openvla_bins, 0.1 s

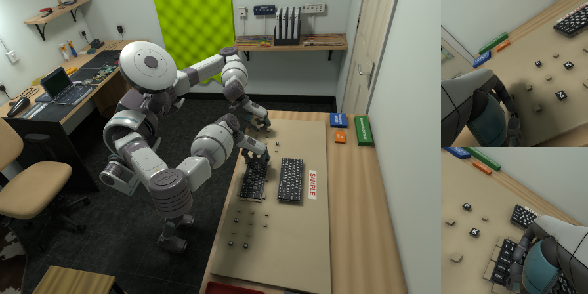R 166 78 1331, 12 75 65, 94 13 -32, 0, tips 24 43 133, 27 72 135, 9 55 79. L 200 -93 1523, 11 75 65, -98 -1 18, 4, tips 24 -41 133, 26 -77 135, 9 -54 93. Camera 964, -11 -75 -65

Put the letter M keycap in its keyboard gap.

128 128 128 128 128 128 0 128 127 129 128 129 129 128 128 128 128 128 128 128 128 128 0 128 126 128 128 129 128 128 128 128
